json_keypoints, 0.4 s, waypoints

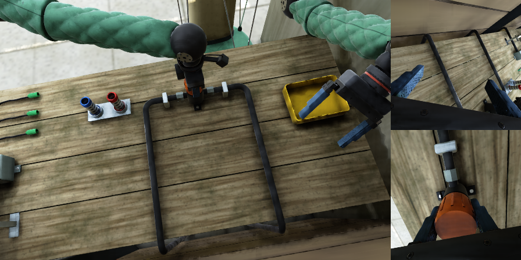R 589 -216 89, 0 0 -100, 100 1 0, 53. L 845 43 239, 35 -68 -64, -61 -69 39, 110. Camera 980 -246 809, -32 0 -95, 20 98 -6
{"right": {"points": [589.6, -215.3, 209.1, 552.7, -215.9, 89.3, 625.7, -215.3, 89.0]}, "left": {"points": [802.4, 124.3, 315.8, 804.9, -1.9, 263.9, 884.9, 87.4, 213.6]}}

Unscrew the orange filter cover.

{"right": {"points": [590.2, -216.6, 209.9, 570.6, -238.9, 89.7, 609.9, -192.9, 90.0]}, "left": {"points": [802.6, 124.5, 315.5, 805.1, -1.7, 263.7, 885.1, 87.5, 213.3]}}
